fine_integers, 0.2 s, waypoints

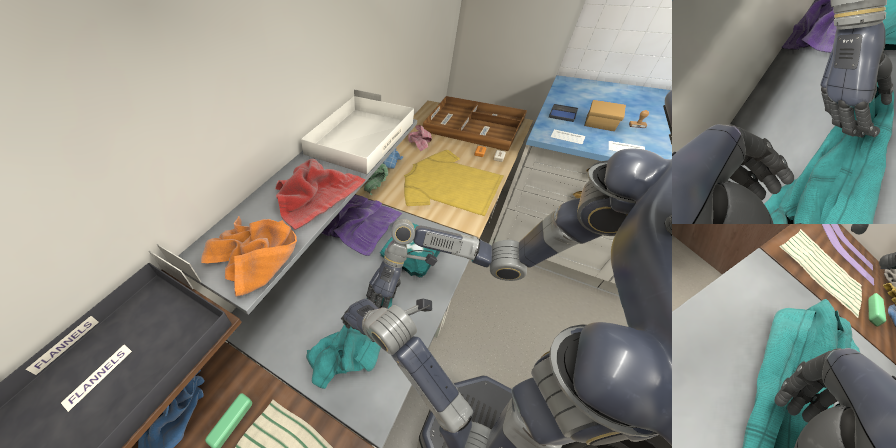R 475 -15 60, 0 0 -100, 0 100 0, 40, tips 15 19 124, 21 74 125, 4 74 125, -13 75 122, -28 77 109. L 451 152 188, 1 0 -100, -87 50 0, 35, tips 15 -22 124, 21 -72 125, 4 -72 125, -13 -72 122, -28 -74 109. Base. Camera 250 497 978, 43 -56 -71, -84 -54 -8
47503,-1494,6014,36,-31412,18,4033,1523,1912,12428,2075,7443,12534,404,7446,12547,-1266,7486,12178,-2754,7680,10897,45128,15166,18814,-15714,27121,23,3515,1470,-2167,12397,2092,-7201,12510,392,-7163,12536,-1283,-7240,12151,-2759,-7441,10908,0,0,0

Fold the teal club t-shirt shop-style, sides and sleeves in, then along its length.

47578,-1251,4946,20,-31428,10,4016,1535,1886,12431,2072,7449,12532,402,7363,12546,-1269,7558,12174,-2747,7665,10898,45155,15167,18796,-15715,27122,26,3535,1481,-2147,12399,2089,-7206,12508,395,-7159,12528,-1280,-7245,12147,-2753,-7458,10907,-1,-13,2
